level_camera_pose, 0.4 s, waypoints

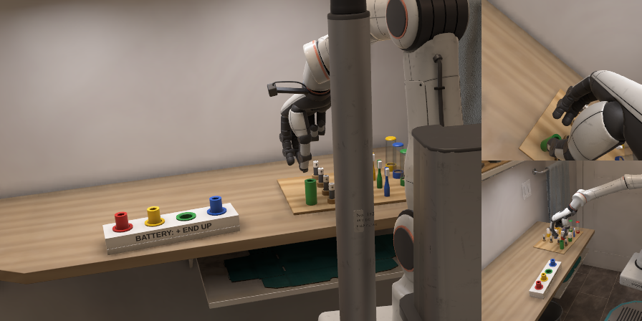R 97 514 1525, -1 100 -1, -24 0 97, 35, tips 21 38 177, 34 95 178, 9 94 178, -14 57 94, -31 56 84. Camera 639, -3 31 95, 100 8 0
R524628631499600499476500597035t500500500i500500500m500500500r500500500l500500500

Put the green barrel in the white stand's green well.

R530637633500600500478500598035t500499500
